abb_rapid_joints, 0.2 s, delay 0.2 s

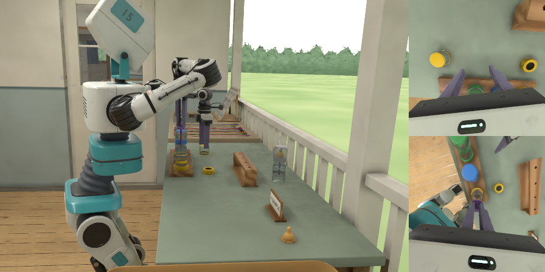R joints 116 9 -86 99 -63 94 44, 338 29 233, 0 0 -100, 74 -67 0, 14. L joints 98 34 -97 86 96 -88 44, 518 180 88, 0 0 -100, -12 -99 0, 74. Torso joints 327. Base. Camera -151 -1328 493, 40 89 -21, 92 -40 2
T_ROB_R: MoveAbsJ [116.2,9.0,-86.1,98.6,-63.1,93.6,43.7], vmax, fine, tool0;
T_ROB_R: g_MoveTo 13.5;
T_ROB_L: MoveAbsJ [97.5,34.4,-97.5,86.0,96.4,-87.5,44.1], vmax, fine, tool0;
T_ROB_L: g_MoveTo 73.6;
Set_torso [327.1];
Set_base [0.0,0.0,0.0];

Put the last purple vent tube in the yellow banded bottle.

T_ROB_R: MoveAbsJ [111.5,9.3,-92.3,103.8,-69.1,86.2,45.6], vmax, fine, tool0;
T_ROB_R: g_MoveTo 0.2;
